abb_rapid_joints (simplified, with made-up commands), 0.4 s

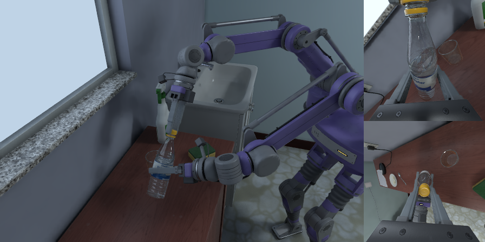R joints -4 44 81 25 57 -133, 739 -40 232, 43 38 -82, -65 -50 -58, 30. L joints -2 57 112 68 41 65, 805 2 118, 70 -63 -34, -69 -46 -57, 55. Torso joints 299. Camera 939 615 728, -28 -78 -56, -94 35 -2
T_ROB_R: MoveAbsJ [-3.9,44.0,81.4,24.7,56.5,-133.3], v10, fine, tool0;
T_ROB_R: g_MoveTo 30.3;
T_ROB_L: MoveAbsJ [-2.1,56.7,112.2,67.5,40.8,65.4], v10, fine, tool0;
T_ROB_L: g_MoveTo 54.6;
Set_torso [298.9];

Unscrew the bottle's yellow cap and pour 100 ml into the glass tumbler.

T_ROB_R: MoveAbsJ [-4.0,44.4,80.9,24.3,57.0,-148.6], v10, fine, tool0;
T_ROB_R: g_MoveTo 0.5;
T_ROB_L: MoveAbsJ [-2.2,56.3,112.2,66.9,40.2,65.7], v10, fine, tool0;
T_ROB_L: g_MoveTo 48.7;
